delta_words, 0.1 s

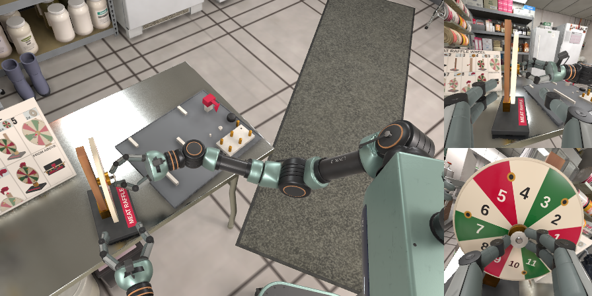R -233 916 533, -92 0 -39, -33 -50 80, 21, tips 0 -19 145, 12 19 146, -12 19 147. L -187 911 362, -39 4 92, 92 0 39, 69, tips 0 44 146, 12 -42 147, -12 -42 147. Base. Camera 1127, 6 81 58, 100 -8 0

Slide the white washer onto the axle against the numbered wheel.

R left 3 near 1 close 15t500510497i500492497m500492498 L right 0 open 1t500500500i500500500m500500500
